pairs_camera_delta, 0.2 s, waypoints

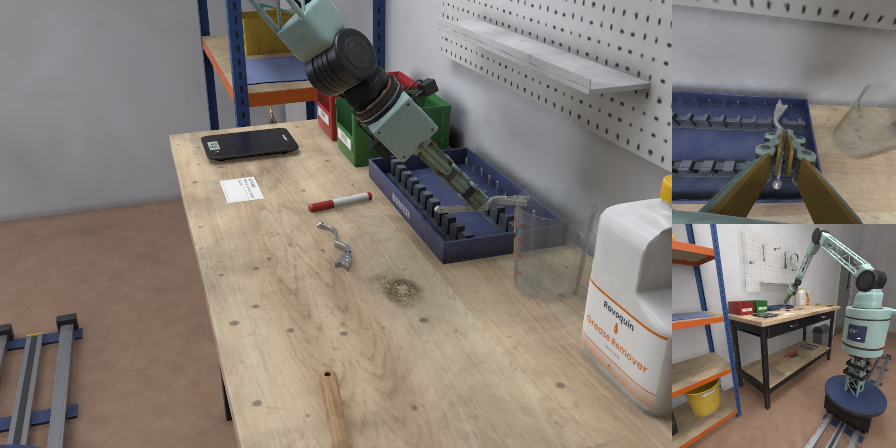R 240 -50 1262, 69 60 40, 15 42 -89, 5. Base. Camera 970, -2 -90 -43

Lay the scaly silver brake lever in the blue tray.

position x=+3 y=+15 z=+6 rotation rx=+0.1 ry=-0.2 rz=-0.3 grip=-4 | base forward=+0 left=+0 turn_left=+0.0
